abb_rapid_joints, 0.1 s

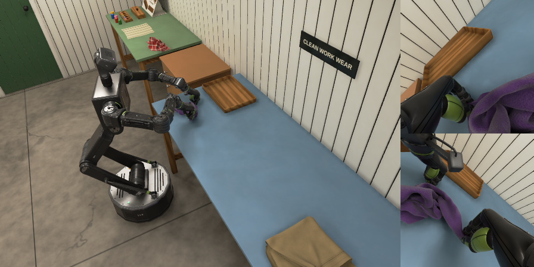R joints 88 27 -99 108 49 -67 73, 492 -13 76, 1 0 -100, 95 33 1, 0, tips 14 40 124, 22 50 126, 3 49 125, -13 47 122, -28 49 110. L joints 54 41 -61 98 34 -79 61, 553 212 15, -4 0 -100, -98 -19 4, 0, tips 15 -35 124, 21 -49 125, 6 -47 125, -13 -47 122, -28 -49 109. Torso joints 372. Base. Camera 504 -1697 1419, 2 74 -67, 99 -11 -9
T_ROB_R: MoveAbsJ [88.1,26.8,-98.8,107.8,49.2,-66.5,72.8], vmax, fine, tool0;
T_ROB_R: g_MoveTo 0.0;
T_ROB_R: Set_thumb [14.5,40.4,124.2];
T_ROB_R: Set_index [21.8,49.9,125.5];
T_ROB_R: Set_middle [3.1,48.8,125.1];
T_ROB_R: Set_ring [-12.6,47.1,122.0];
T_ROB_R: Set_little [-27.9,48.8,109.6];
T_ROB_L: MoveAbsJ [54.1,41.2,-61.5,98.5,33.7,-79.3,61.1], vmax, fine, tool0;
T_ROB_L: g_MoveTo 0.0;
T_ROB_L: Set_thumb [15.1,-34.9,123.9];
T_ROB_L: Set_index [21.0,-49.2,125.2];
T_ROB_L: Set_middle [5.9,-47.0,125.1];
T_ROB_L: Set_ring [-12.8,-46.6,121.8];
T_ROB_L: Set_little [-28.1,-49.1,109.4];
Set_torso [372.0];
Set_base [0.0,0.0,0.0];

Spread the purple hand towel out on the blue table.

T_ROB_R: MoveAbsJ [88.1,26.8,-98.8,107.8,49.2,-66.5,72.7], vmax, fine, tool0;
T_ROB_R: Set_thumb [18.7,71.4,108.4];
T_ROB_R: Set_index [18.7,30.9,116.5];
T_ROB_R: Set_middle [4.7,40.0,120.3];
T_ROB_R: Set_ring [-12.6,47.5,122.0];
T_ROB_R: Set_little [-27.9,48.7,109.6];
T_ROB_L: MoveAbsJ [53.8,41.2,-61.7,98.4,33.4,-79.0,61.2], vmax, fine, tool0;
T_ROB_L: Set_thumb [18.6,-65.5,110.1];
T_ROB_L: Set_index [19.1,-32.4,116.8];
T_ROB_L: Set_middle [5.1,-39.3,120.1];
T_ROB_L: Set_ring [-12.8,-47.3,121.8];
T_ROB_L: Set_little [-27.9,-49.4,109.4];
Set_base [0.1,-0.2,0.0];
